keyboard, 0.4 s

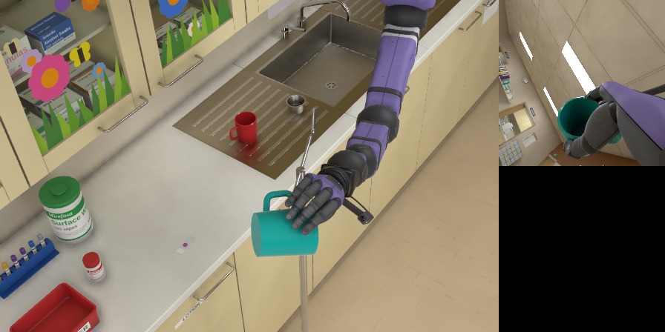R 17 878 721, -68 15 -72, 23 -88 -40, 71, tips 15 3 123, 21 93 122, 4 85 123, -13 85 120, -28 87 105. Base. Camera 1703, -5 70 71, 100 7 0

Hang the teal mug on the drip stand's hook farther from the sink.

> a13 f14 s1 i1 e2 j1 x15
